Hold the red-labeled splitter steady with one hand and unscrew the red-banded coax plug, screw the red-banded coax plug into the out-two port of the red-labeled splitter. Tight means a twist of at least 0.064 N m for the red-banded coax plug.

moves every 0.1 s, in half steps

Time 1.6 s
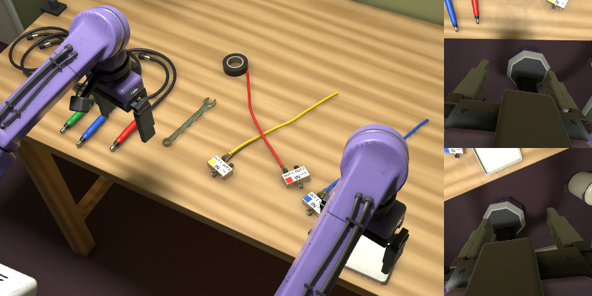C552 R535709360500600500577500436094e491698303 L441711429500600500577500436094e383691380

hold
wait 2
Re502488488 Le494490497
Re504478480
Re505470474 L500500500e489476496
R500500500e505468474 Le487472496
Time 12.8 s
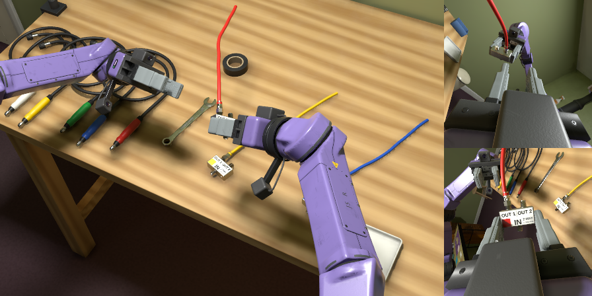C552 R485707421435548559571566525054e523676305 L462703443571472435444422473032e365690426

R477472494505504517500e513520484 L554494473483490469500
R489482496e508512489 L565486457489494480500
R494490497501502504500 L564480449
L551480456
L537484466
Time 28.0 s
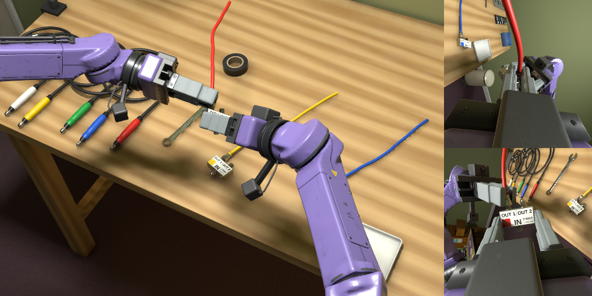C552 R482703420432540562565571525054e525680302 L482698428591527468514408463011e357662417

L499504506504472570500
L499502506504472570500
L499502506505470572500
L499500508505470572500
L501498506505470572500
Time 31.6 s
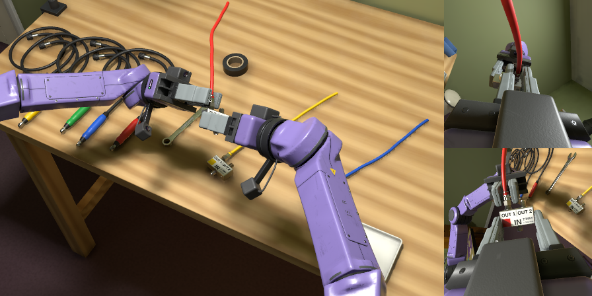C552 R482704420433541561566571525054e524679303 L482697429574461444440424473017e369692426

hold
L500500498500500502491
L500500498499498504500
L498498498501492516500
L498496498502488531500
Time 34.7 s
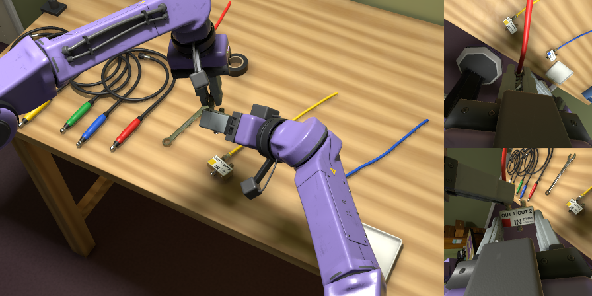C552 R482704420433541561566571524054e524679303 L481699430512599501599488491021e407643379

L500496500498530422500e387434506
L501492496496540400500
L504492499494544385500
L506492501493546381500
L505492505494546379500
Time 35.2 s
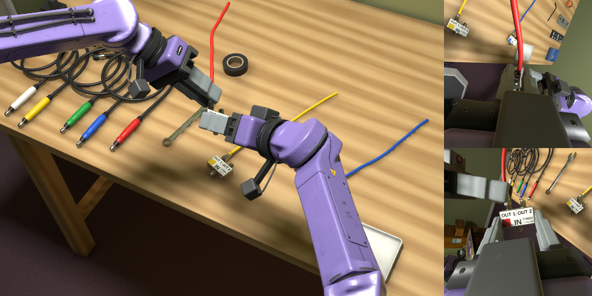C552 R482703420433541561566571525054e525679303 L482698430565575488570434471017e376637393

L503490509494546377500
L498490512494544377500
L494490513494542377500
L491494506494536387500
L492498497493530403500
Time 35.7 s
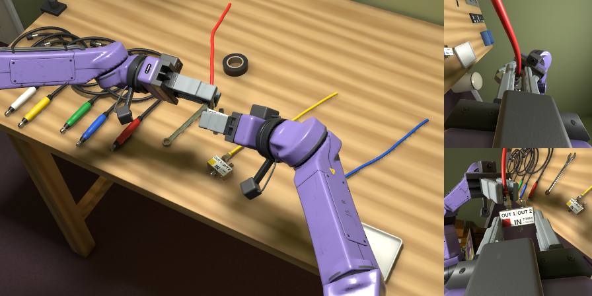C552 R482704420433542561566571524054e524679303 L483697430590500456483408465017e360678423

L494498491495522426500
L496498489497516449500
L497498493498510469500
hold
hold
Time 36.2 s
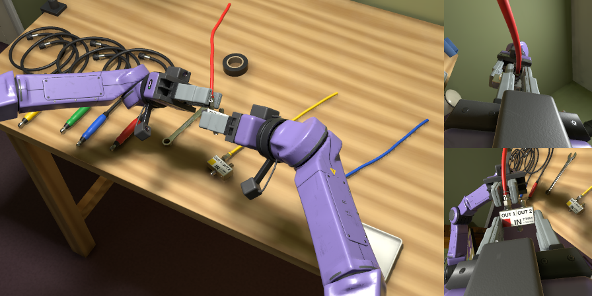C552 R482704420433541561566571524054e524679303 L482697428574462445441424473017e368693426

hold
hold
hold
L498498498500500502491
L498498498499498504500
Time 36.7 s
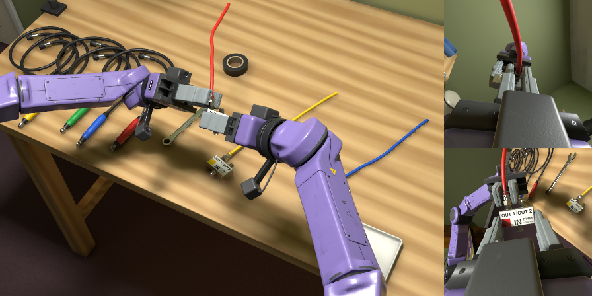C552 R482704420433541561566571525054e524679303 L482697428574461445440424474010e368693426

L498496498501494516500
L498498498501488531500e462450495
L498498498502482547496
L498498498503476560504
L500500498502474567500
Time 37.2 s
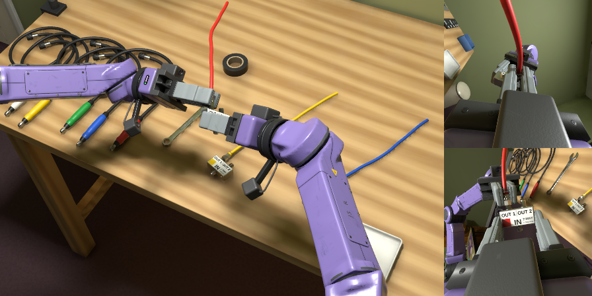C552 R482703420432540561565571526054e525680303 L482697428584477451459414469011e360682424

L500502500501474571500
L502504502501474571500
L501504504501472571500
L501504504503472572500
L499502504503472572500
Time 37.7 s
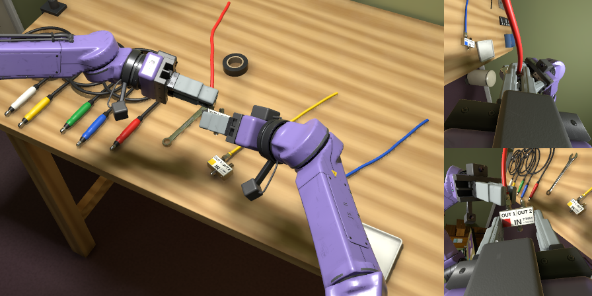C552 R482703420432540562565571525054e525680302 L482698429591531471519409464011e358657414

L499502506503472572500
L499500506503470572500
L499500508503470572500
L499498508505470572500
L501498506505470572500
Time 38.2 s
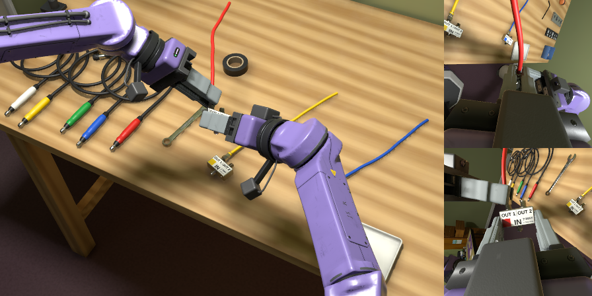C552 R482703420433541562566571524054e525679302 L482699429566574488569434471011e380635390

L501498506506470570500
L499500506506470570500
L497500506504470568500
L493500505503474560500
L491500503504480545500
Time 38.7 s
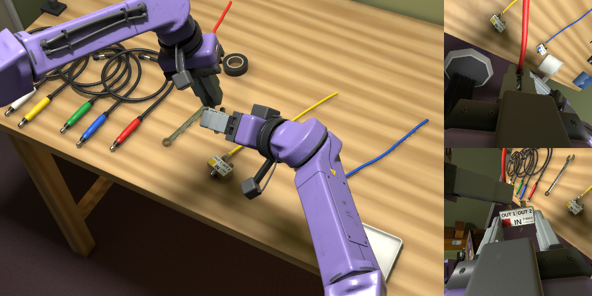C552 R483703420434541562566571524054e525679302 L481699430522598499597478487011e403640379

L493500503505488527500
L496498501504494513500
hold
L498498502
hold
hold
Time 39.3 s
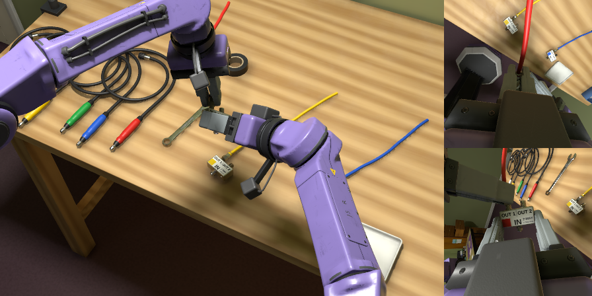C552 R482703420433541562566571525054e524679303 L481699430510599501599490492011e408644379

L497498504500508480510
L497496504498516457506
L498494502496530424500e384436509
L500492498496538400500
L502490500497544384500
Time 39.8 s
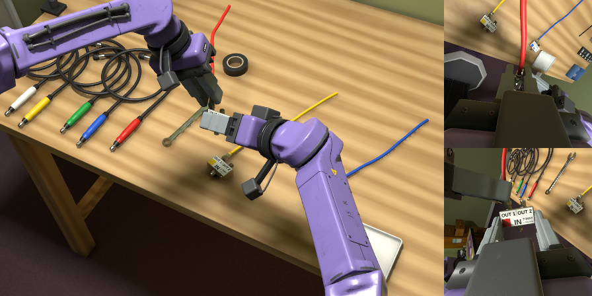C552 R482704420433541561566571525054e525679303 L481699430537593496591463482017e392635381

L504492503496546379500
L505492505496546379500
L504492509494546377500
L498490512494544377500e414716651
L492490513494542377500e476706608
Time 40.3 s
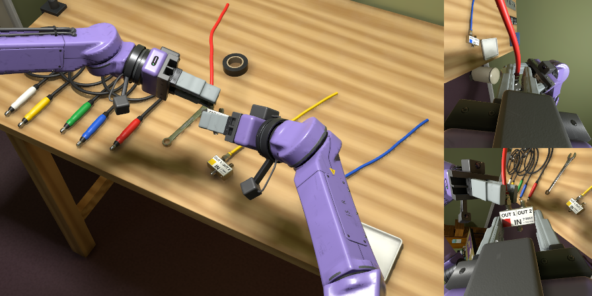C552 R482704420433542561566571524054e525679303 L483698430591524465511407464017e360660416

L491494504494536387500
L493498493496530402500
L496500489495522426500
L496498489497516451500
L497498493497510471500
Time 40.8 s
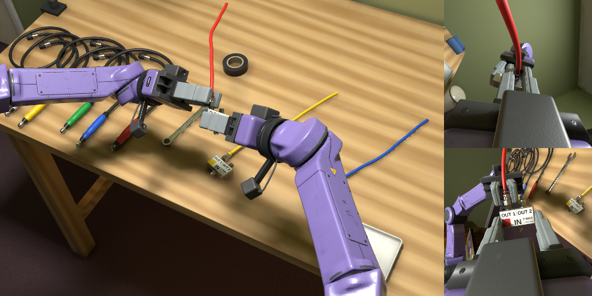C552 R482704420433541561566571524054e524679303 L482697429577466447446421472017e367688425

hold
hold
hold
hold
hold
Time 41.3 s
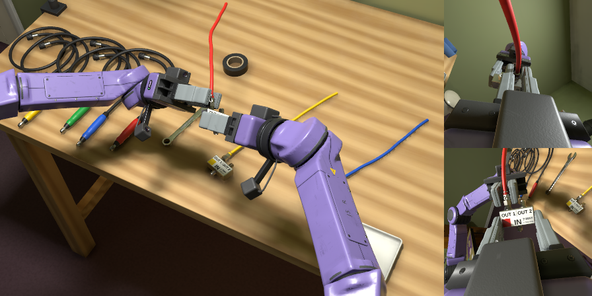C552 R482704420433541561566571525054e524679303 L482697428574461445440424473017e369691426

hold
hold
L500500500500498500491
L502502500499498504500
L500498498499494516500
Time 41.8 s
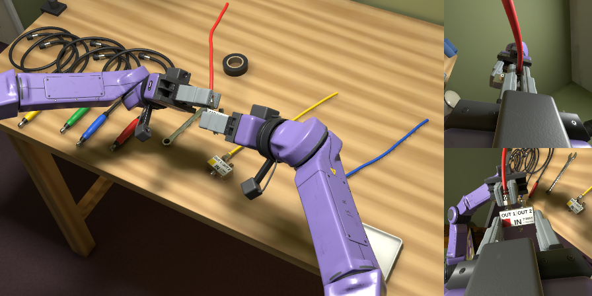C552 R482703420432541561566571525054e525679303 L482697428574461446441424473011e368691426

L498498498501488531500
L498498498502482547496
L498498498503478560504
L500500498502474567500
L502502500501474571500
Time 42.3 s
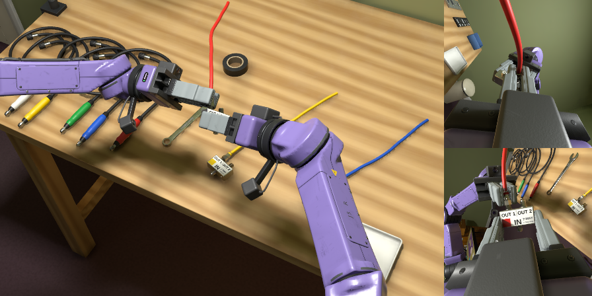C552 R482703420432540561565571526054e525680302 L482697428589491456474410466011e359677423

L502504502501472571500
L501504504501472571500e519364430
L501504504503472572500
L501502504503472572500
L501502506503472572500
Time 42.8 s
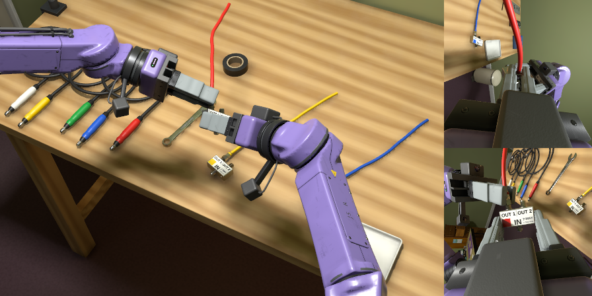C552 R482704420433541562566571525054e525680302 L482698429588540475530411465011e363649408

L499500506503472572500
L499500508503470572500
L501498508505470572500
L501500506505470572500
L501500506505470572500
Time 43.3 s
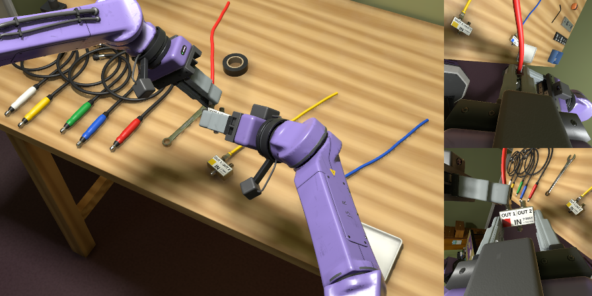C552 R482703421433541563566571524054e525679302 L482699430558581491577442474011e386634384

L499500506506470570500
L497500506504472568500
L495502505504476558500
L493502503504480545500
L493500503505488527500
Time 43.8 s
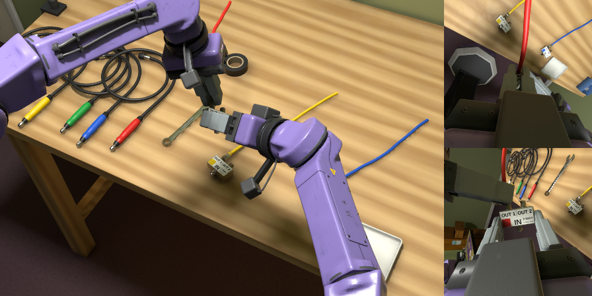C552 R483703421434541562566571524054e524679303 L481699430516599500598484490011e406642378

hold
L498498502503498505500
hold
hold
hold
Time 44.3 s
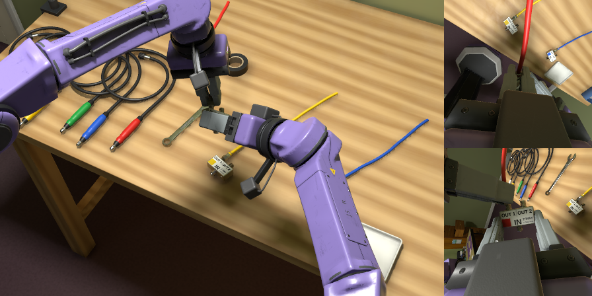C552 R482703421433541562566571524054e524679303 L481699430510599501599490492011e409644378

L497498504500508480510
L497498506498516457506
L497494504496530422500
L500492498496540400500e337446558
L504492499497544384500
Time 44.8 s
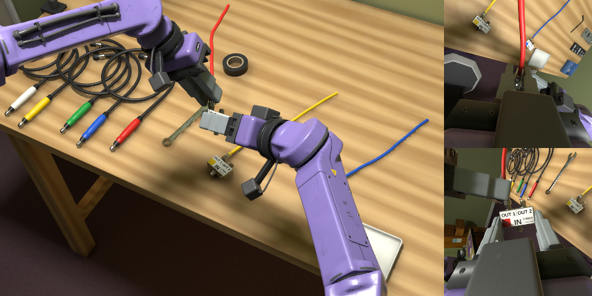C552 R482703420433541561566571525054e524679303 L481699431552585493582447477017e393635381

L506492499498546380500
L506492503496546379500
L503490507496546377500
L498490512494544377500e412716649
L492490513494542377500e477706606
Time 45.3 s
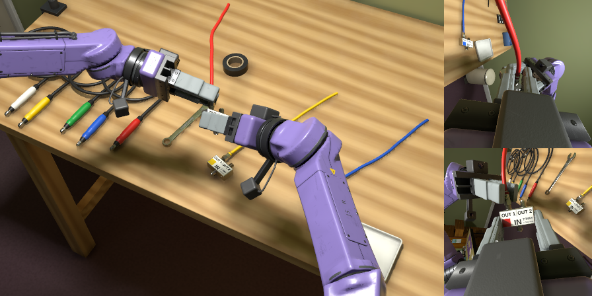C552 R482704420433542561566571524054e525679303 L483698430591516463501407464017e359660416

L491494504494536387500
L495496493496530402500
L496498489495522426500
L496498489497516449500
L497498493497510471500
